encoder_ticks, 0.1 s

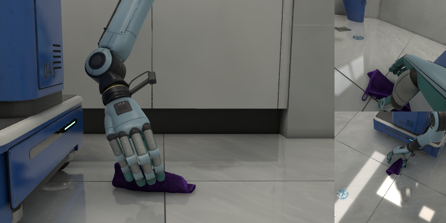R joints -41 94 30 86 -112 47 -110, 542 42 47, 31 1 -95, 18 -98 5, 88, tips 18 2 148, 25 108 149, 5 108 149, -15 107 145, -33 107 130. Camera 564 -707 282, 1 99 -15, 100 -1 0
1585,3123,2386,3028,772,2581,794,88,18,2,148,25,108,149,5,108,149,-15,107,145,-33,107,130

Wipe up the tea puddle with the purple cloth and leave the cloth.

1582,3057,2409,3091,756,2588,821,85,18,4,148,25,107,149,5,107,149,-14,107,145,-33,110,129
